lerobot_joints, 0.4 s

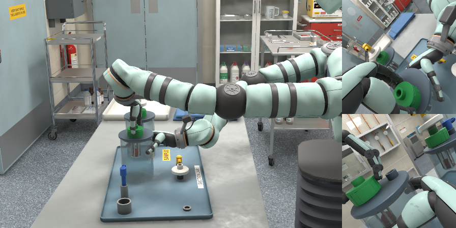R joints 90 -2 -92 49 13 -60 -153, 649 212 107, 57 80 -21, 81 -58 0, 81, tips 12 -8 104, 18 96 100, 3 95 103. L joints 87 40 -38 33 133 -112 -33, 650 233 174, -1 -1 -100, -17 99 0, 43, tips 12 -11 104, 18 -67 105, 3 -66 105. Torso joints 234. Base. Camera 222 1432 620, 25 -92 -30, -97 -25 -2
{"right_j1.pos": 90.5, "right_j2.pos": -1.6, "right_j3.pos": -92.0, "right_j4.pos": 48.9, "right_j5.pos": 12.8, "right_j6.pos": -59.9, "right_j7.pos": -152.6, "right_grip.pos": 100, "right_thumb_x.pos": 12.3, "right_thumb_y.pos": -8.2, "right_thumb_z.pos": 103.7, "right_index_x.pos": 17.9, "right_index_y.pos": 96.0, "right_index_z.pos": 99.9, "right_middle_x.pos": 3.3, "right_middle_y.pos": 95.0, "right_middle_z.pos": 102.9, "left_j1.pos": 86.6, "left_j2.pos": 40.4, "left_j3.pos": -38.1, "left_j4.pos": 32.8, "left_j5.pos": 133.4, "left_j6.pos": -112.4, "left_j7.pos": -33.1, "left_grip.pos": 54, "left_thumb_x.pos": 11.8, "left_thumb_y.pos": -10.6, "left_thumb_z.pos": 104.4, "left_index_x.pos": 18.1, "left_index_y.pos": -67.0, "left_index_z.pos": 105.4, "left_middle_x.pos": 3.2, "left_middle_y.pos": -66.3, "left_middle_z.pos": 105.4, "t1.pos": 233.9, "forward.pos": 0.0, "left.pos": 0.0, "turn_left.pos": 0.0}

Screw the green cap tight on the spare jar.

{"right_j1.pos": 90.5, "right_j2.pos": -1.6, "right_j3.pos": -92.0, "right_j4.pos": 48.8, "right_j5.pos": 12.8, "right_j6.pos": -59.9, "right_j7.pos": -152.6, "right_grip.pos": 95, "right_thumb_x.pos": 12.4, "right_thumb_y.pos": 7.7, "right_thumb_z.pos": 106.7, "right_index_x.pos": 17.3, "right_index_y.pos": 89.5, "right_index_z.pos": 102.8, "right_middle_x.pos": 2.8, "right_middle_y.pos": 84.0, "right_middle_z.pos": 104.6, "left_j1.pos": 78.4, "left_j2.pos": 52.2, "left_j3.pos": -42.1, "left_j4.pos": 63.1, "left_j5.pos": 116.7, "left_j6.pos": -88.3, "left_j7.pos": -0.5, "left_grip.pos": 66, "left_thumb_x.pos": 12.6, "left_thumb_y.pos": -5.8, "left_thumb_z.pos": 104.4, "left_index_x.pos": 18.1, "left_index_y.pos": -71.6, "left_index_z.pos": 105.5, "left_middle_x.pos": 3.2, "left_middle_y.pos": -72.0, "left_middle_z.pos": 105.4, "t1.pos": 233.8, "forward.pos": 0.0, "left.pos": -0.1, "turn_left.pos": 0.0}
